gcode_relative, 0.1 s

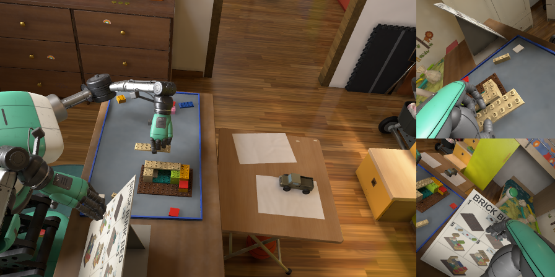R 423 -206 1032, 0 0 -100, 100 0 0, 96, tips 15 -12 123, 21 106 124, 4 106 125, -13 107 122, -28 104 102. L 591 163 865, -3 3 -100, 1 100 3, 11, tips 17 -28 107, 18 -63 108, 7 -45 63, -10 -42 56, -22 -41 51. Base. Camera 648 -717 1821, 10 70 -71, 99 -3 11

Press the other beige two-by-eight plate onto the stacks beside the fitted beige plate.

T2 G91 G1 X9.1 Y-20.9 Z-0.1 A0.2 B0.0 C-0.6 S0.0
